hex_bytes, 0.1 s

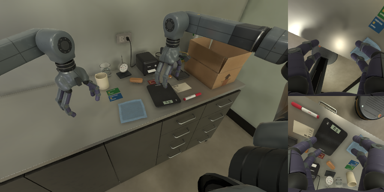R 127 410 589, 0 100 0, -61 0 -79, 105, tips 22 -66 176, 22 59 176, -22 59 176, -22 -59 176. L -273 424 417, 0 100 0, 62 0 79, 107, tips 22 66 176, 22 -60 176, -22 -60 176, -22 60 176. Camera 595, 0 67 74, 100 0 0

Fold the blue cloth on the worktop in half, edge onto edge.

7A187586A7F87F77296A38008227FF8007C47FE8007C47FE80083C7FE7C889E85D7EB8107246778007E280080082C80080082C8008007D4800
